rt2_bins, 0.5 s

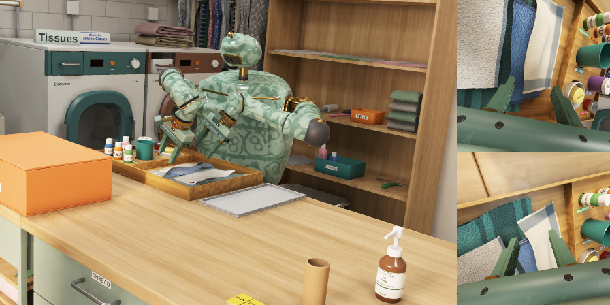R 584 -73 95, -15 -41 -90, -31 -85 43, 47. L 414 -21 92, 18 -52 -84, -31 -84 45, 58. Base. Camera 2243 780 545, -91 -35 -22, -37 92 8

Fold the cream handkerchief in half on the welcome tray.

0 109 116 163 169 115 130 69 114 121 150 156 117 129 71 128 128 128
